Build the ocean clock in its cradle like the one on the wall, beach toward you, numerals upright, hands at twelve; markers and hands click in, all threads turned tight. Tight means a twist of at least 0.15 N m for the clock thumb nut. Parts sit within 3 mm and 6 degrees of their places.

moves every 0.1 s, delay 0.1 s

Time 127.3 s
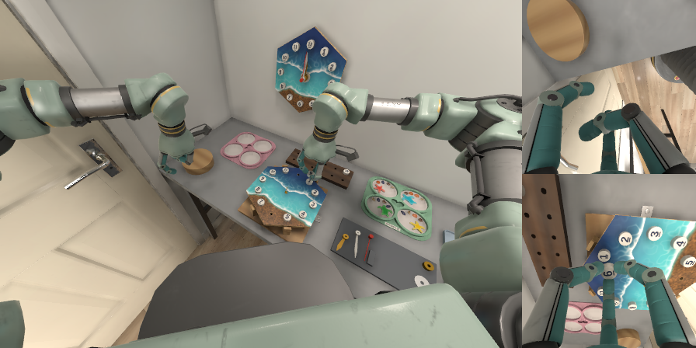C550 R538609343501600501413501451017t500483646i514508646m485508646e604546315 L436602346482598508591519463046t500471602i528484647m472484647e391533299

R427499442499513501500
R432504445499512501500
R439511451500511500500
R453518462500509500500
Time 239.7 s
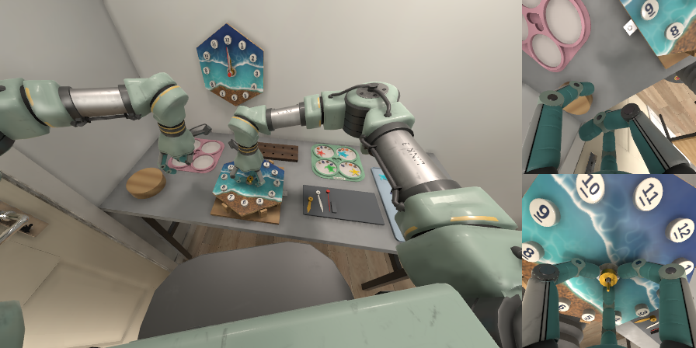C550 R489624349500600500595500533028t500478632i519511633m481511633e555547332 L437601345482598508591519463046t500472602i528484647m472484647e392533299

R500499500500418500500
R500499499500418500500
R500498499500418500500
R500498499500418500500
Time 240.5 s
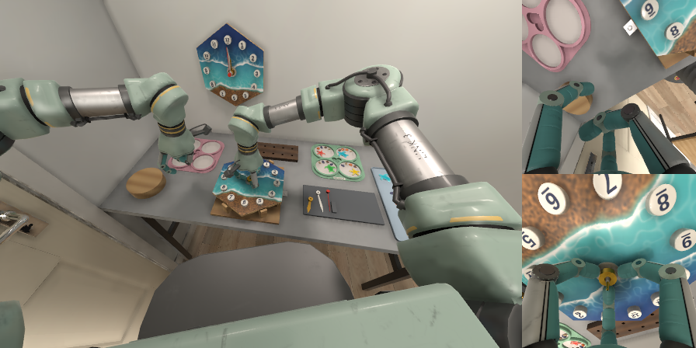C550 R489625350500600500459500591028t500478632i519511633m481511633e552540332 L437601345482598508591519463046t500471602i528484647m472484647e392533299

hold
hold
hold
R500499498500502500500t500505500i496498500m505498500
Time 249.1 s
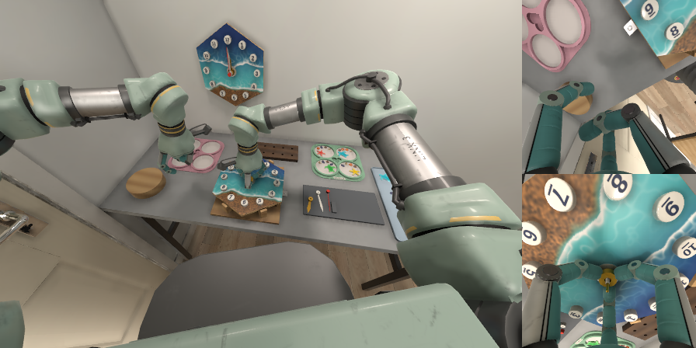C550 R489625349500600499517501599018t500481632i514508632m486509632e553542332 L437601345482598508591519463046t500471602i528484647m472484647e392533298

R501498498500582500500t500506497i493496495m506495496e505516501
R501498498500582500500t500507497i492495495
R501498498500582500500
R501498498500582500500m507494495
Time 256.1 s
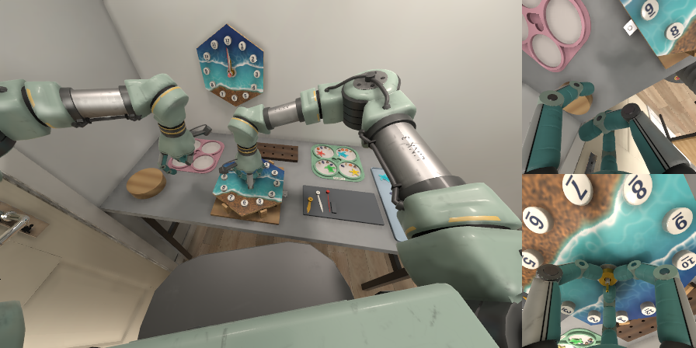C550 R488625349500600500498500600018t500482632i514508632m486509632e552542332 L437602345482598508591519463046t500471602i528484647m472484647e392533299

R501498498500581500500
R501499498500581500500
R501498498500582500500
R501499498501582500500
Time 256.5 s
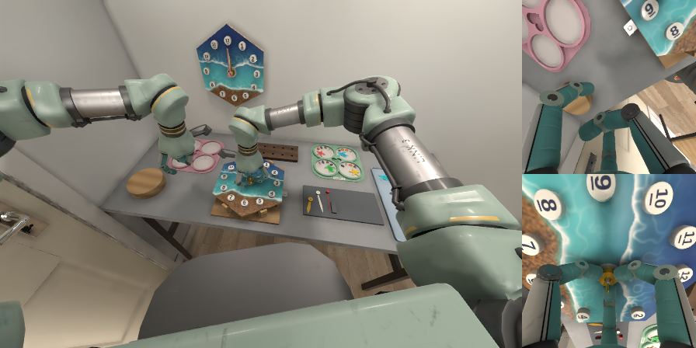C550 R489625349500600499575500567018t500482632i514508632m486509632e554545332 L437602345482598508591519463046t500472602i528484647m472484647e392533299

R500499498500582500500e502518501
R500498498500581500500
R500498498500581500500
R500499498500582500500
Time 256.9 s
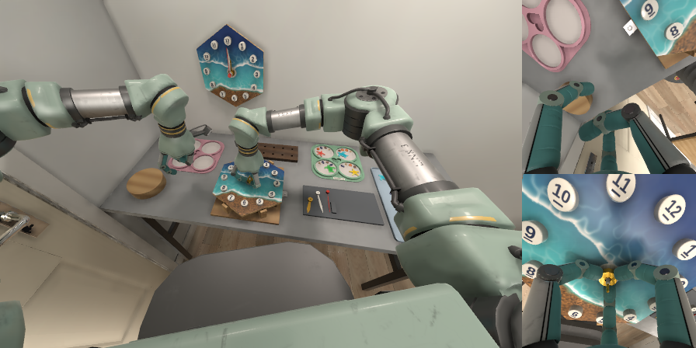C550 R489626349500600500599500484018t500482632i514508632m486509632e555549332 L437602345482598508591519463046t500471602i528484647m472484647e392533299

R500499498500582500500
R499498498500582500500
R499498499500581500500i493495495m506493495
R499499499500581499500
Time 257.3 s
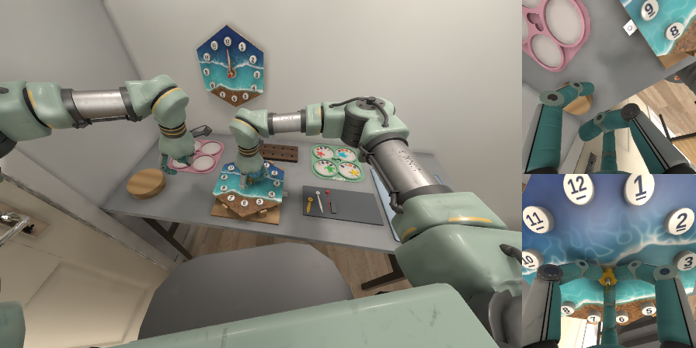C550 R489626349500600500550500414018t500482632i514508632m486509632e556555332 L437603345482598508591519463046t500472602i528484647m472484647e392534299

R499498499500582499500
R499499499500582500500
R499498499500582500500e498524498
R499499500500581500500
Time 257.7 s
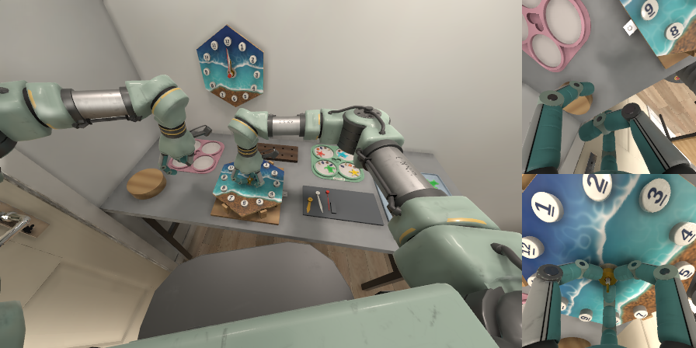C550 R488626349500600500465500406018t500482632i514508632m486509632e556560332 L437602345482598508591519463046t500471602i528484647m472484647e392534299

R500499500500581500500
R500498500500581500500
R500498500500582500500
R500498500500578500500
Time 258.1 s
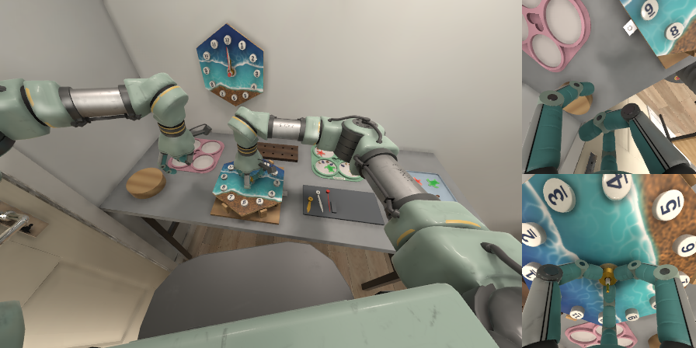C550 R488625349500600500405500468018t500482632i514508632m486509632e557566331 L437602346482598508591519463046t500471602i528484647m472484647e392533299

R500499500500557500500
R501499499500533500500
hold
hold
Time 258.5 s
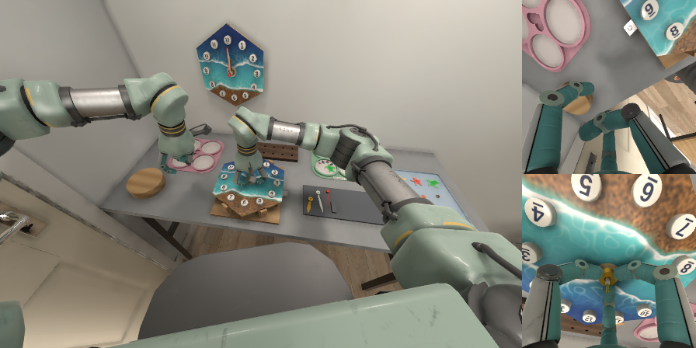C550 R488625349500600500406500535018t500482632i514508632m486509632e556572330 L437602346482598508591519463046t500472602i528484647m472484647e392533299

hold
Rt500506496i494494495m506493495
R500498499500498500500t500503499i497497498m503496498
R500498499500494500500t500501500i499500500m501500500
R500498499500488500500t500499500i501501500m499501500
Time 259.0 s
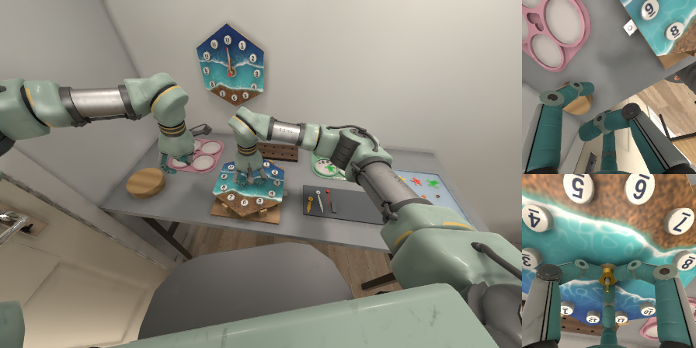C550 R488625349500600500408500539018t500482632i514508632m485508632e556572330 L437602346482598508591519463046t500471602i528484647m472484647e392533299

R500499498500480500500t500497500i503502500m498502500
R500499498500466500500t500497499m497502499
R500499498500449500500
R501498498500435500500i502501500
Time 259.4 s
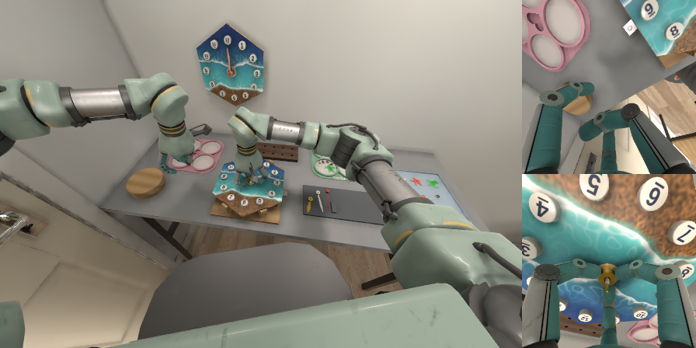C550 R488625349500600500402500521023t500479633i516509632m483510632e556570330 L437602346482598508591519463046t500472602i528484647m472484647e392533299

R501498498500427500500m499500500
R501498498500424500500
R501499498500423500500i501501500m500500501
R502499499500423500500m499500501
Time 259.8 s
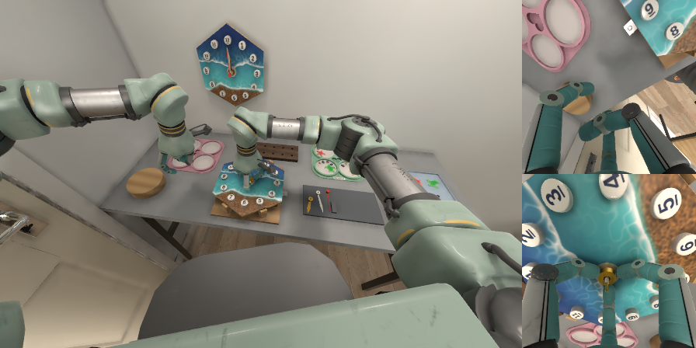C550 R488625349500600500414500449026t500478632i518510632m482511632e556564331 L437602345482598508591519463046t500471602i528484647m472484647e392533299

R502498499500422500500
R502498499500422501500i501500500
R502498499500422501500
R501498499500422500500e497488501
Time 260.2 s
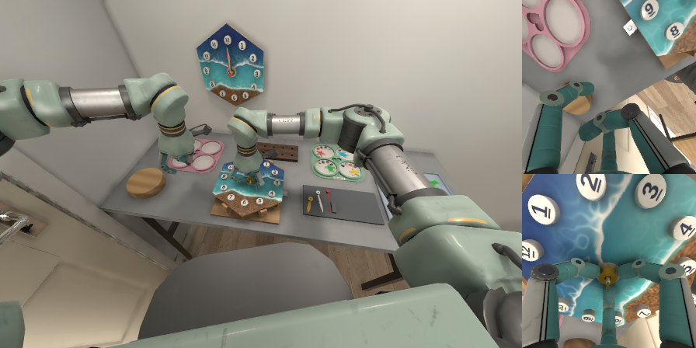C550 R488625349500600500481500402027t500478632i518511632m481511632e556557332 L437602345482598508591519463046t500471602i528484647m472484647e392533299

R501499499500422500500
R501499499500422500500
R501498499500423500500
R501498500500423500500
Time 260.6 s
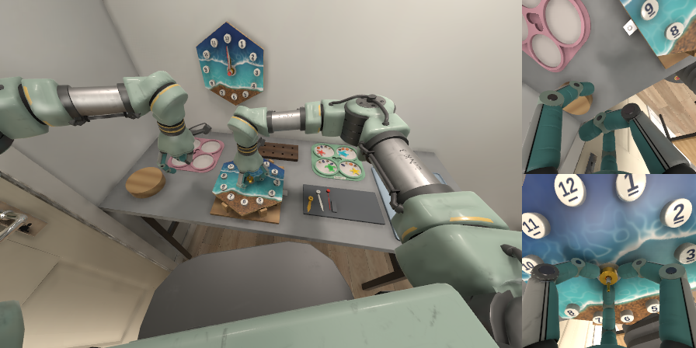C550 R488624349500600500561500421028t500478632i519511632m481510632e556552332 L437601345482598508591519463046t500472602i528484647m472484647e392532298

R501499500500422500500
R501499500500422500500
R501498500500422501500
R501498500500422501500
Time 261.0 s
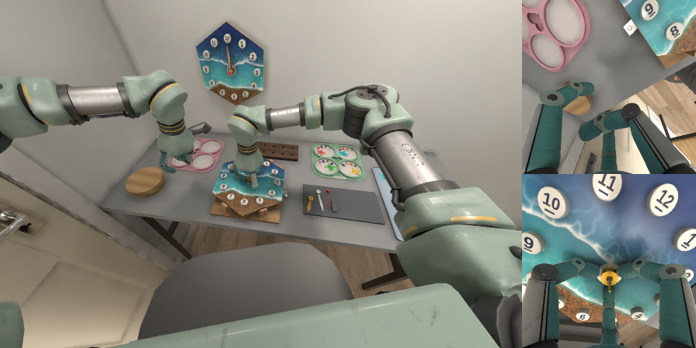C550 R489624349500600500600500493028t500478632i519511632m481510632e555547332 L437600346482598508591519463046t500471602i528484647m472484647e392532298

R501498500500422500500
R500499499500422500500
R500499499500423500500
R500499499500422500500
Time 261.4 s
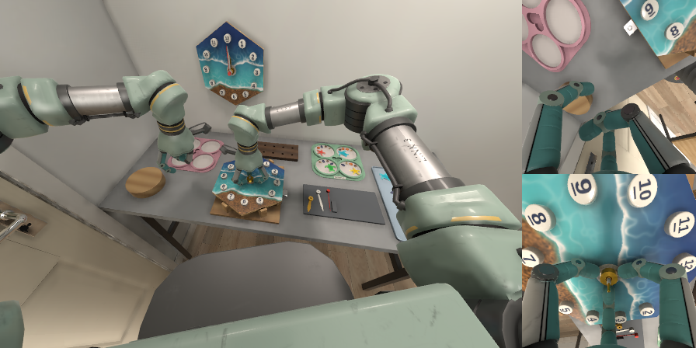C550 R489624349500600500571500570028t500478632i519511632m481510632e554543332 L437600345482598508591519463046t500472602i528484647m472484647e392532298

R500498499500422500500
R500498499500422500500
R500498499500422500500
R500499499500435500500
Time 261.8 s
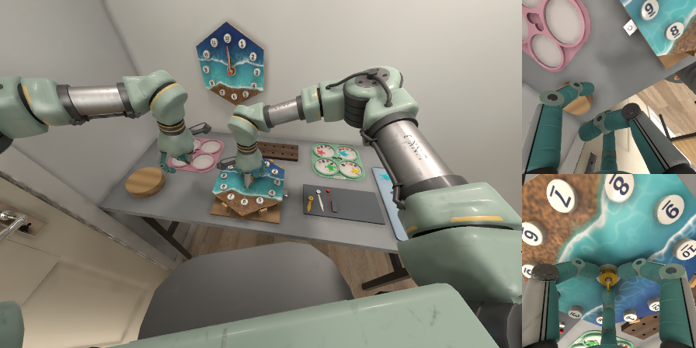C550 R488624349500600500495500600028t500478632i519511632m481510632e552540332 L437600345482598508591519463046t500471602i528484647m472484647e392532298

R500499499500457500500
hold
hold
hold
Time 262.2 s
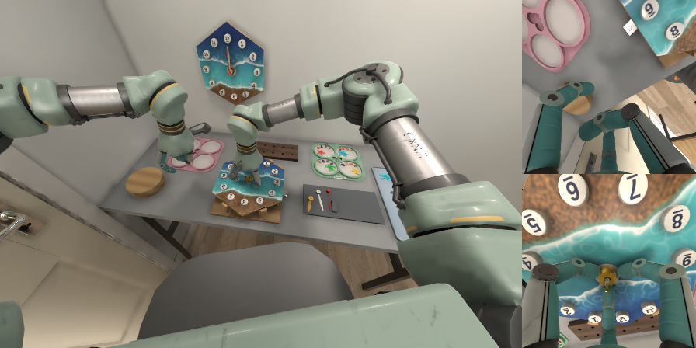C550 R488624349500600500442500581028t500478632i519511632m481510632e551538332 L437600345482598508591519463046t500472602i528484647m472484647e392532298

hold
R501499499500502500500t500504500i496498500m504498500
R502499499500505500500t500505500
R502499499500508500500i496498500m504498500
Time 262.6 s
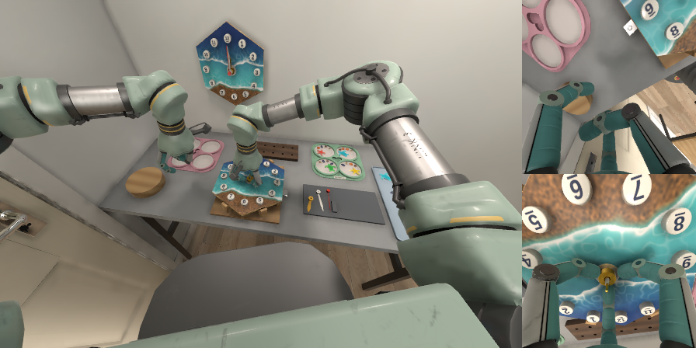C550 R488624349500600500441500580027t500478632i518511632m482510632e551538332 L437600345482598508591519463046t500471602i528484647m472484647e392532298

R502498499500511500500t500499500i496498500m504498500
R501499499500517500500i496497500m499500500
R501499499500526500500t500504498i494497496m506496496
R501499499500543500500t500510495i489494491m512493491
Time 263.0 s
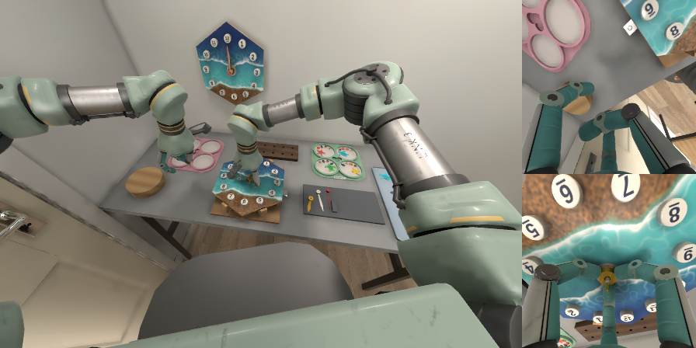C550 R488624349500600500453500588020t500479632i514508633m484509633e551538332 L437600346482598508591519463046t500471602i528484647m472484647e392532298

R502499499500558500500t500514491i485492486m517490486
R502498499500570500500t500513492i485492488
R502498499501575500500m516489487
R501498498501578500500
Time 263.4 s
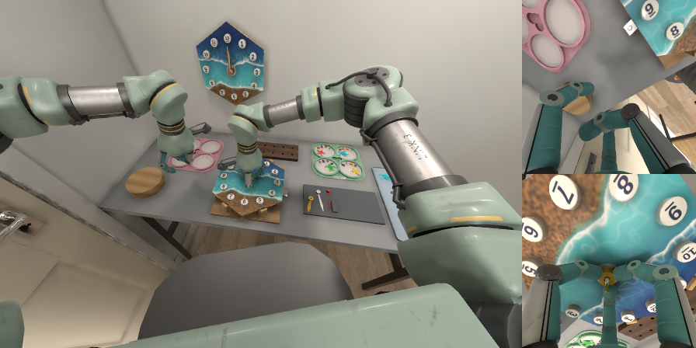C550 R489624349500600500512500599018t500482632i514507632m486509632e552540332 L437600345482598508591519463046t500472602i528484647m472484647e392532298

R501498498501578500500
R501498498500578501500
R501498498500578501500
R501498498500578501500
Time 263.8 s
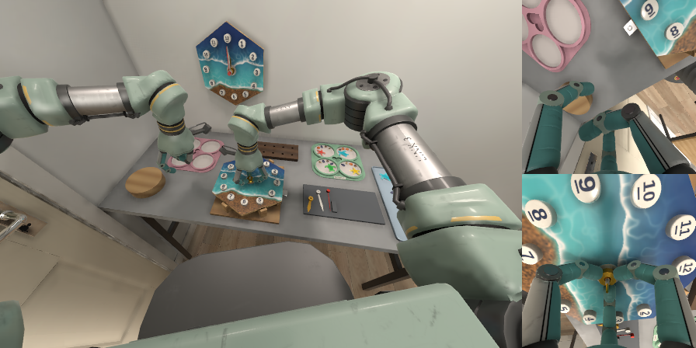C550 R489624349500600500576500565017t500482632i513508632m486509632e553542332 L437600345482598508591519463046t500471602i528484647m472484647e392532298

R500498498500578500500
R500498498500578500500
R500498498500579500500
R499498498500579500500m515488487e501518501
